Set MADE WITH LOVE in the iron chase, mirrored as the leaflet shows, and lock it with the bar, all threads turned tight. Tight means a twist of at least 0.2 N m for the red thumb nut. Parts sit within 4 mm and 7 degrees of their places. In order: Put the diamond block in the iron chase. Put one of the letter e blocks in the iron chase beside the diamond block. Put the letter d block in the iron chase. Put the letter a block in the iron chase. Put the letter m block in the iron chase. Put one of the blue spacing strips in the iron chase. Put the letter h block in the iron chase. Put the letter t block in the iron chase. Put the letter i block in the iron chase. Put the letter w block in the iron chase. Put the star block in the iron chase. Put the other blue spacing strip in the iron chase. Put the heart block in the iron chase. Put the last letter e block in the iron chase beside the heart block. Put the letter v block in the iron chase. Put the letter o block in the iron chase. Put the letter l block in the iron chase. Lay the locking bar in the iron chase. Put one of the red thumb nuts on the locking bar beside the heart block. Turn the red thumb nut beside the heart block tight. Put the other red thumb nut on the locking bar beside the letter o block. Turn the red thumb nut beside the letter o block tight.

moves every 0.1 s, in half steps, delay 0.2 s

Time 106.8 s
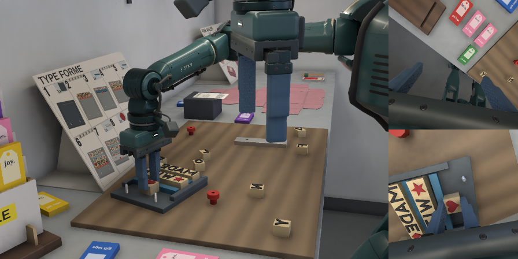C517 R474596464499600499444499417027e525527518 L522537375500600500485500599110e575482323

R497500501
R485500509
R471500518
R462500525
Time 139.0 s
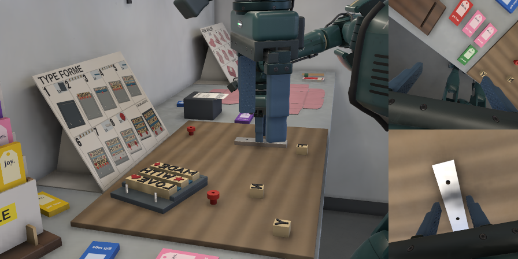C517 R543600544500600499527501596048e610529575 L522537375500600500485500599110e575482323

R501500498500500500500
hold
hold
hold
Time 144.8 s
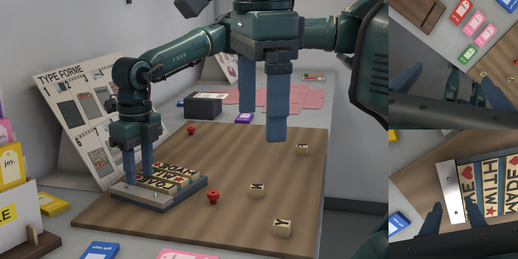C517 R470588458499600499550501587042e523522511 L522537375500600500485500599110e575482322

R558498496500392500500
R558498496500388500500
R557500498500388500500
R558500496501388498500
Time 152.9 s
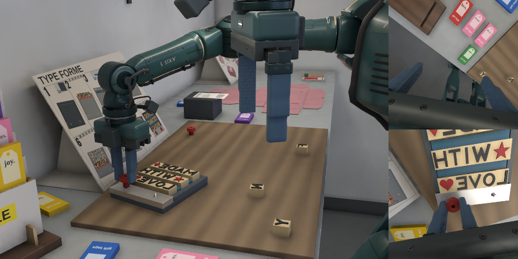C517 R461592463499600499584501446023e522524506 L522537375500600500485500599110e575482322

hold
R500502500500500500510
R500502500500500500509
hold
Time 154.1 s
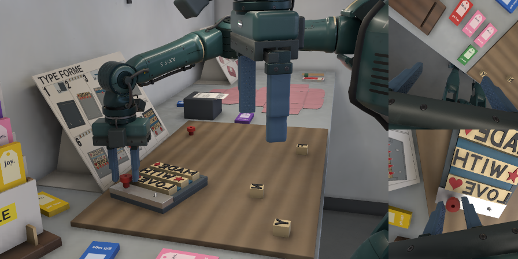C517 R461591463499600499600501503032e522524506 L522537375500600500485500599110e575482322

R498500499500380500500
R501500498500380500500
R500500500500380500500
R500500500500380500500
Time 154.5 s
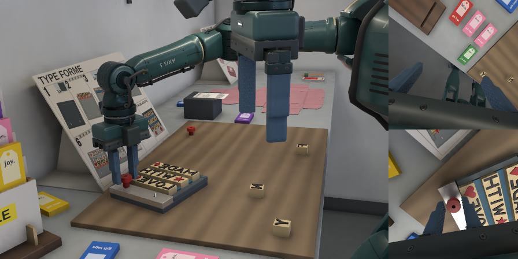C517 R461591464499600499561501579032e522525506 L522537375500600500485500599110e575482322

R500500500500380500500
R500500500500380500500
R500500500498380499500
R500500500498380499500
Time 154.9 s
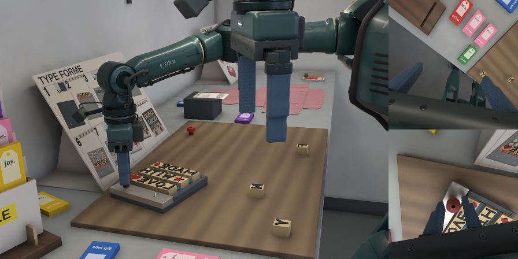C517 R461591463499600500477500597032e522526506 L522537375500600500485500599110e575482322

R500500500499382502500
R500500500499382502500
R500500500500380500500
R500500500500380500500
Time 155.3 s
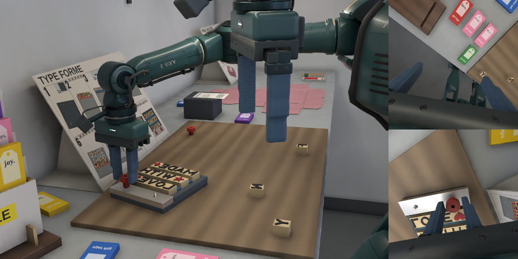C517 R461591463499600499410499544032e522527507 L522537375500600500485500599110e575482322

R500500500500380500500
R500500500500380500500
R500500500500382500500
R500500500500380500500
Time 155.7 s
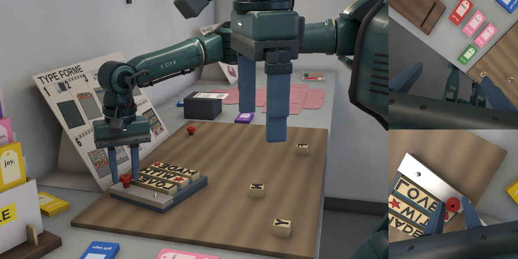C517 R461591464499600499409499458032e523528507 L522537375500600500485500599110e575482322

R500500500500380500500
R500500500500388500500
R500500500500404500500
R500500500500432500483
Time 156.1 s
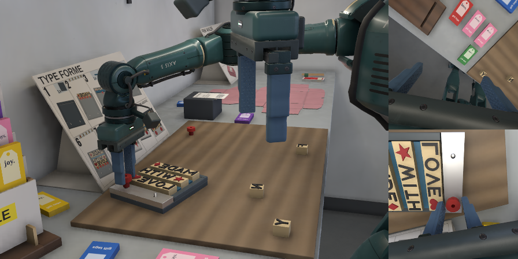C517 R461591463499600499474499403032e523528507 L522537375500600500485500599110e575482322

R500500500500466500500
hold
hold
R500500500500520500500
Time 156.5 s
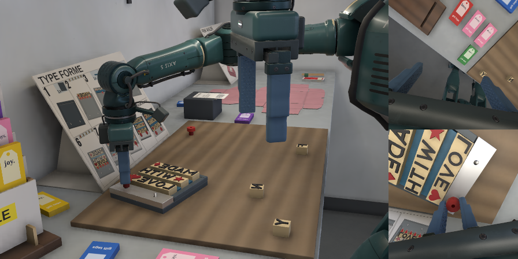C517 R461591463499600499516499401023e523528507 L522537375500600500485500599110e575482322

R500500500500554500500
R500500500500584500500
R500500500500606500500
R500500500500616500500e497492497
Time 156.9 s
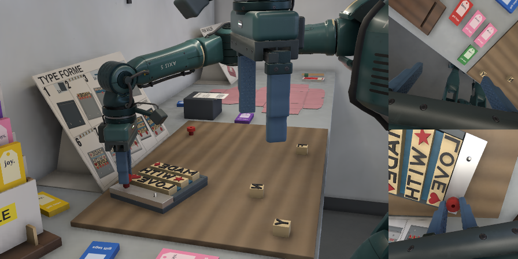C517 R461591463499600499489499401023e523528507 L522537375500600500485500599110e575482322

R500500500500618500500
R500500500500620500500
R500500500500620500500
R500500500500620500500
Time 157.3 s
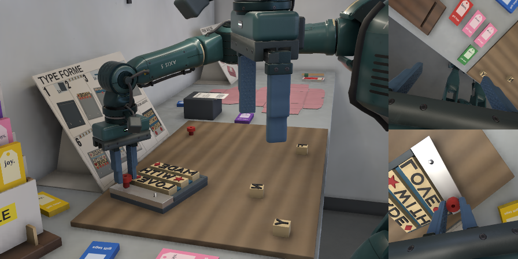C517 R461591464499600499418498442023e523527507 L522537375500600500485500599110e575482322

R498500499500618500500
R498500499500618500500
R498500499500620500500
R498500499500620500500
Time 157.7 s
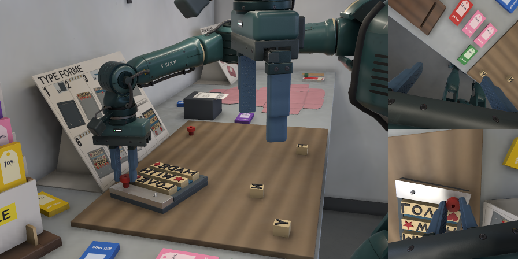C517 R461591464499600499404499527023e523527507 L522537375500600500485500599110e575482323

R498500499500620500500
R498500499500620500500
R498500499500620500500e501490498
R498500499500620500500
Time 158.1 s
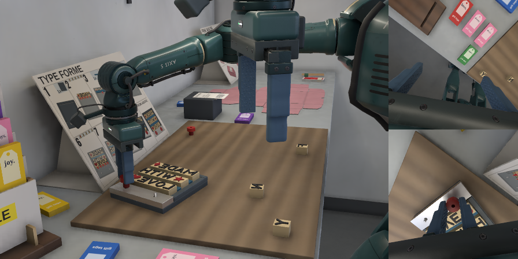C517 R461591464499600500460500591023e522527507 L522537375500600500485500599110e575482323

R498500499500620500500
R497500501500620500500
R497500501500620500500
R497500501500620500500
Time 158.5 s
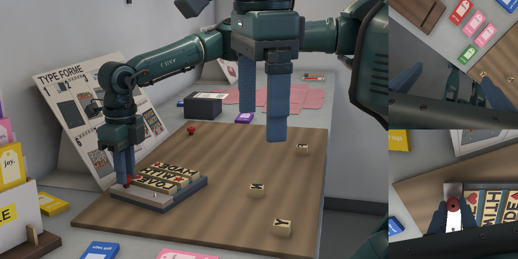C517 R461592463499600499546501589023e522525506 L522537375500600500485500599110e575482322

R497502501500620500500
R499502502500620500500
R499502502500620500500
R499502502501612498500
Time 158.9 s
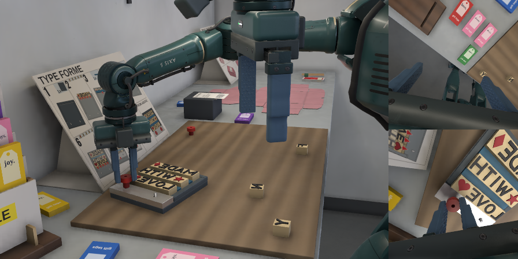C517 R461592463499600499598501521023e522525506 L522537375500600500485500599110e575482322

R500502500501598498500
R500502500500570500500
R500502500500532500500
hold
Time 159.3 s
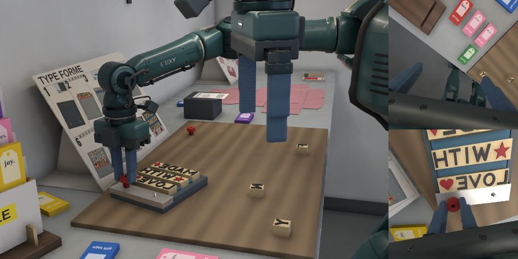C517 R461592463499600499585501447023e522524506 L522537375500600500485500599110e575482322

hold
R500500500500500500510
R500500500500500500509
hold
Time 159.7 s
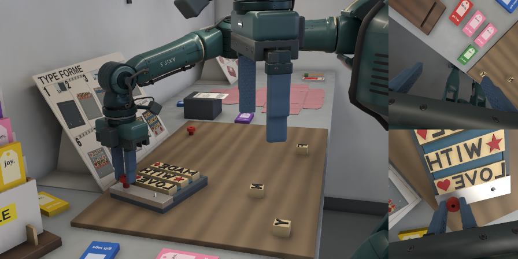C517 R461592463499600499580501440023e522524506 L522537375500600500485500599110e575482322

hold
R500500500500494500500
R500500500500466500500
R500500500500432500500
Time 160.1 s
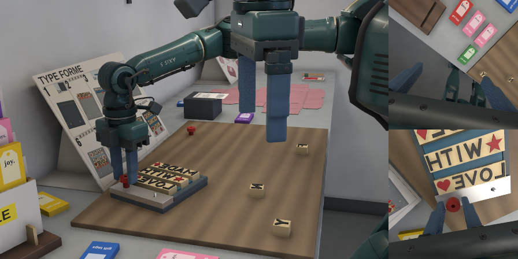C517 R461592463499600499580501441032e522524506 L522537375500600500485500599110e575482322

R499500502500404500500
R499500502500388500500
R500500500500382500500
R500500500500382500500
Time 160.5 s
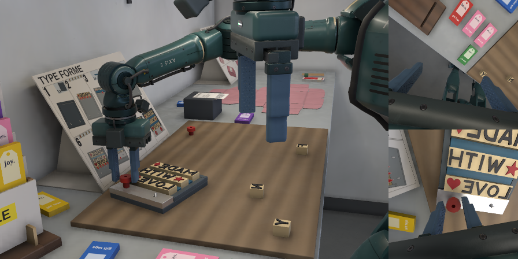C517 R461592464499600499600501491032e522525506 L522537375500600500485500599110e575482322

R500500500500380500500
R500500500500380500500
R500500500500380500500
R500500500500380500500
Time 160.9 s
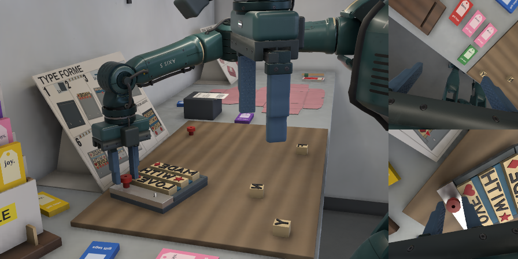C517 R461592464499600499570501571032e522526506 L522537375500600500485500599110e575482322

R500500500500380500500
R500500500500380500500
R500500500500380500500
R500500500498380499500
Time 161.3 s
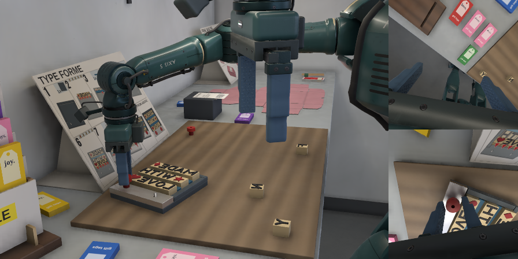C517 R461592464499600500489500599032e522527506 L522537375500600500485500599110e575482322

R500500500498382499500
R500500500499380502500
R501500498499380502500
R500500500500380500500
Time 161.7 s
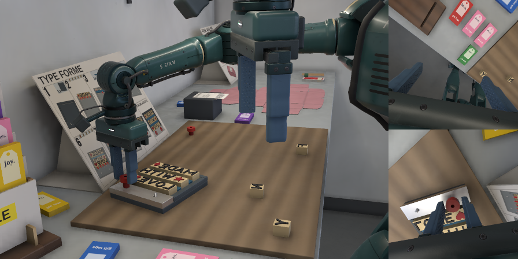C517 R461592464499600499416500554032e522527507 L522537375500600500485500599110e575482322

R500502500500380500500
R498502499500382500500
R500500500500382500500
R500498500500380500500
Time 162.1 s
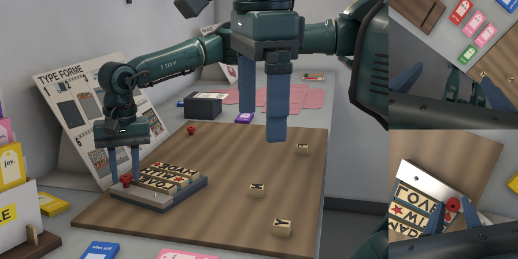C517 R461592463499600499405498469032e523528507 L522537375500600500485500599110e575482322

R500500500500380500500
R500500500500384500500
R500500500500396500500
R500500500500414500483
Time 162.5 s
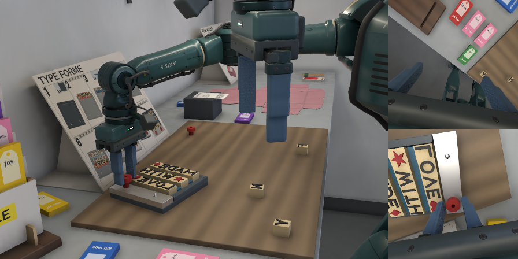C517 R461592463499600499463499407032e523528507 L522537375500600500485500599110e575482322

R500500500500448500500
hold
hold
R500500500500506500500
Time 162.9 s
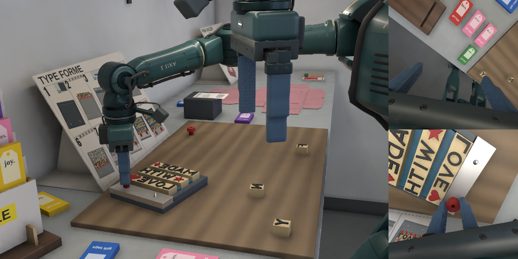C517 R461592463499600499515499401024e523529507 L522537375500600500485500599110e575482322

R500500500500534500500
R500500500500568500500
R500500500500596500500e497490497
R500500500501612498500
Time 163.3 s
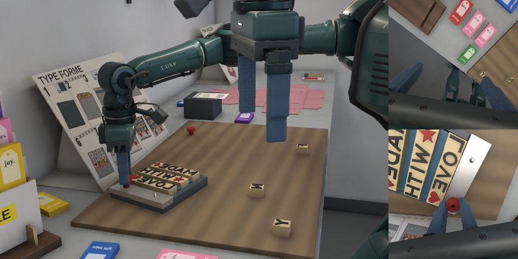C517 R461592463499600499497499400023e523529507 L522537375500600500485500599110e575482322

R500500500500618500500
R500500500500620500500
R500500500501618498500
R500500500500618500500
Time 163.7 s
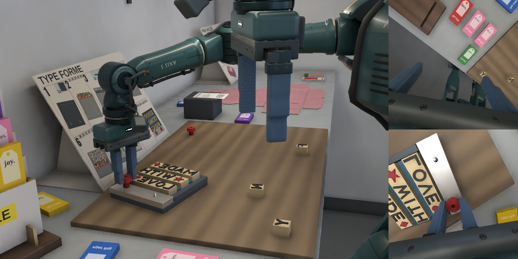C517 R461592464499600499425498434023e523527507 L522537375500600500485500599110e575482322

R500500500500620500500
R498500499500620500500
R498500499500620500500
R498500499500620500500
